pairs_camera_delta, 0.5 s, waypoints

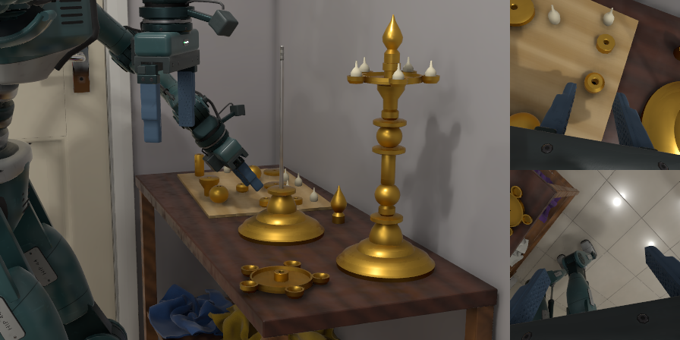R -110 -59 1082, 1 97 22, -27 22 -94, 110. L -7 26 1776, 59 69 41, 41 19 -89, 43. Base. Camera 1199, 0 -98 -22

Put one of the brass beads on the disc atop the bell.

R: position x=+0 y=+0 z=+0 rotation rx=-0.2 ry=-0.5 rz=+0.0 | L: position x=+30 y=+35 z=+20 rotation rx=-0.1 ry=+0.0 rz=+0.0 | base forward=+0 left=+0 turn_left=+0.0
